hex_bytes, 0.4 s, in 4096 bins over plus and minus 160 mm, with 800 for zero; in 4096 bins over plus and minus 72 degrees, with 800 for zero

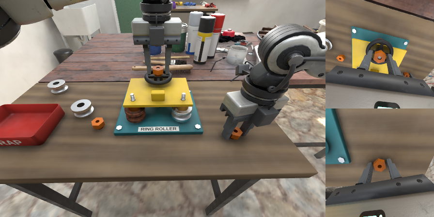R 189 282 212, 0 100 0, 98 0 22, 41. L -13 179 359, 0 100 0, 100 0 2, 41. Base. Head 0 43. Camera 1100, 0 68 73, 100 0 0

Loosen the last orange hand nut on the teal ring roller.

8008007F3800800800A198008018058008007E2FEB800800800800800
